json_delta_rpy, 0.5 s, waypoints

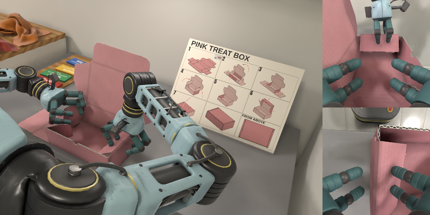R 468 -74 51, -8 14 -99, -3 99 14, 41, tips 19 -27 112, 19 29 113, -19 31 114, -19 -27 112. L 491 103 85, 2 -96 -27, -100 -1 -1, 44, tips 18 30 114, 19 -30 114, -19 -30 114, -19 31 114. Base. Camera -106 -412 633, 78 32 -54, 44 -89 11

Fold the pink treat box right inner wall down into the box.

{"right": {"position": {"x": -4.5, "y": -3.8, "z": -13.2}, "rotation": {"roll": -6.2, "pitch": 3.9, "yaw": 0.7}, "grip": 0.31, "thumb": {"thumb_x": 0.0, "thumb_y": 4.0, "thumb_z": -1.3}, "index": {"index_x": 0.0, "index_y": -4.6, "index_z": -0.8}, "middle": {"middle_x": 0.0, "middle_y": -6.6, "middle_z": -2.4}, "ring": {"ring_x": 0.0, "ring_y": 5.3, "ring_z": -1.8}}, "left": {"position": {"x": 1.4, "y": -1.7, "z": -1.8}, "rotation": {"roll": -0.6, "pitch": 0.8, "yaw": -0.2}, "thumb": {"thumb_x": 0.3, "thumb_y": -0.4, "thumb_z": -0.2}, "index": {"index_x": 0.0, "index_y": -0.2, "index_z": -0.5}, "middle": {"middle_x": 0.0, "middle_y": -12.4, "middle_z": -1.9}, "ring": {"ring_x": 0.0, "ring_y": -0.3, "ring_z": 1.0}}, "base": {"forward": -0.1, "left": -0.1, "turn_left": -0.1}}
